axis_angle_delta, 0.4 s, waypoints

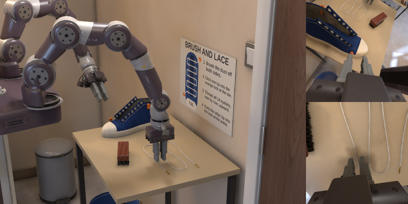R 427 -346 33, -1 0 -100, 99 -16 -1, 16. L 411 91 137, 3 -73 -68, -98 -16 13, 24. Base. Camera -353 -1557 782, 50 80 -35, 85 -53 -1

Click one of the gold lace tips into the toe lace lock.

right position: 0.0 0.4 -1.2; rotation: 0.37 -0.71 -0.60 0.2
left position: 0.0 0.0 0.0
base: 0.0 0.0 0.0
